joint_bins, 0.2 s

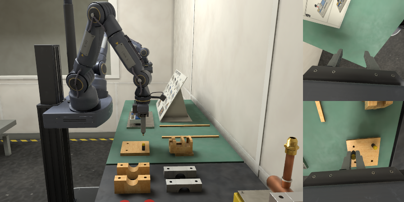R joints 10 24 -21 115 -17 33 -15, 363 -374 81, 0 0 -100, -1 -100 0, 12. L joints 72 24 61 108 -47 63 -59, 382 387 162, 0 0 -100, -93 -38 0, 60. Torso joints 582. Base. Camera 358 -1364 449, 4 97 -24, 100 -4 0

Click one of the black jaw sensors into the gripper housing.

109 104 128 130 122 155 143 0 128 128 128 128 128 128 128 138 128 128 128 128
